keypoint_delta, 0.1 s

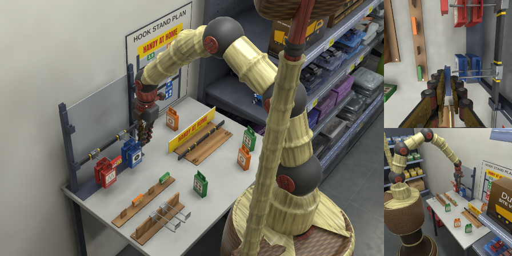R -114 1234 1333, -6 100 4, -78 -8 63, 10. Camera 1447, 4 66 75, 100 -6 0

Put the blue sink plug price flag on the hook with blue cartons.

R499501500512501491490499509
